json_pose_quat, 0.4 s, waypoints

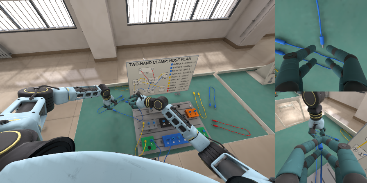R 429 124 221, 20 84 -50, 97 -23 0, 0, tips 19 -2 131, 19 6 132, -19 7 132, -19 -7 132. L 445 304 55, -1 -1 -100, -93 36 1, 22, tips 18 19 131, 19 -19 131, -19 -19 131, -19 19 131. Base. Camera 126 15 765, 58 11 -81, 18 -98 0
{"right": {"position": [0.429, 0.124, 0.221], "rotation": [0.310, -0.678, -0.539, -0.392], "gripper": 0.000, "thumb": [0.019, -0.002, 0.131], "index": [0.019, 0.006, 0.132], "middle": [-0.019, 0.007, 0.132], "ring": [-0.019, -0.007, 0.132]}, "left": {"position": [0.445, 0.304, 0.055], "rotation": [0.007, 0.565, -0.825, 0.002], "gripper": 0.022, "thumb": [0.018, 0.019, 0.131], "index": [0.019, -0.019, 0.131], "middle": [-0.019, -0.019, 0.131], "ring": [-0.019, 0.019, 0.131]}, "base": [0.000, 0.000, 0.000]}

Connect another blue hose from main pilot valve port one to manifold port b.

{"right": {"rotation": [0.310, -0.677, -0.540, -0.392], "thumb": [0.019, 0.030, 0.105], "index": [0.019, -0.039, 0.086], "middle": [-0.019, -0.040, 0.086], "ring": [-0.019, 0.039, 0.086]}, "left": {"position": [0.439, 0.309, 0.005], "rotation": [0.001, 0.622, -0.783, 0.001], "middle": [-0.019, -0.018, 0.131], "ring": [-0.019, 0.018, 0.131]}}
